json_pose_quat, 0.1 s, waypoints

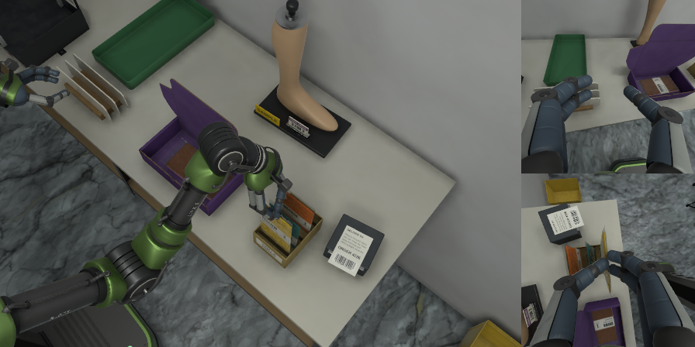R 659 -329 301, -9 -43 -90, -99 -5 12, 0, tips 0 -7 145, 12 7 146, -12 6 146. L 486 297 277, 86 -10 -50, -11 -99 0, 44, tips 0 31 145, 12 -30 147, -12 -30 147. Base. Camera 379 -602 1267, 29 33 -90, 74 -67 0
{"right": {"position": [0.659, -0.329, 0.301], "rotation": [0.194, 0.717, -0.660, 0.116], "gripper": 0.000, "thumb": [0.000, -0.007, 0.145], "index": [0.012, 0.007, 0.146], "middle": [-0.012, 0.006, 0.146]}, "left": {"position": [0.486, 0.297, 0.277], "rotation": [0.030, 0.865, -0.049, 0.499], "gripper": 0.044, "thumb": [0.000, 0.031, 0.145], "index": [0.012, -0.030, 0.147], "middle": [-0.012, -0.030, 0.147]}, "base": [0.000, 0.000, 0.000]}

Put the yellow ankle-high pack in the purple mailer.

{"right": {"position": [0.659, -0.329, 0.315], "rotation": [0.194, 0.716, -0.660, 0.116], "gripper": 0.001, "thumb": [0.000, -0.001, 0.142], "index": [0.012, 0.002, 0.144], "middle": [-0.012, 0.000, 0.144]}, "left": {"position": [0.485, 0.298, 0.277], "rotation": [0.032, 0.864, -0.053, 0.499], "gripper": 0.045, "index": [0.012, -0.031, 0.147], "middle": [-0.012, -0.031, 0.147]}, "base": [0.000, 0.001, 0.000]}
